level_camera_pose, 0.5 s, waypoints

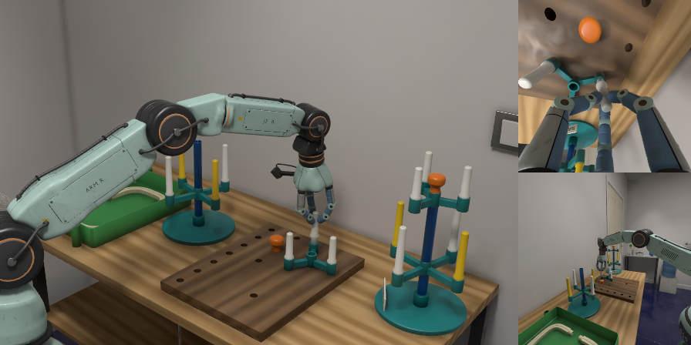R 148 696 1422, 11 99 8, 76 -14 64, 9, tips 0 -12 145, 11 7 146, -10 6 146. Base. Camera 821, 1 38 93, 100 -2 0
R537674605511599508576486564009t500500500i500500500m500500500 B500500500

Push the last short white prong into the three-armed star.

R537677606511599508576486564021t500523484i470483475m530483475
